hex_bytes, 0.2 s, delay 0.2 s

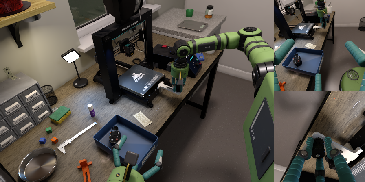R 165 665 772, -1 100 0, -90 -1 -43, 26. L -24 466 289, 30 24 92, 93 -30 -22, 102. Camera 1511, -5 65 75, 100 7 0

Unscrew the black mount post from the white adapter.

8027FD7F47FD8064F4D41800800800800800800000
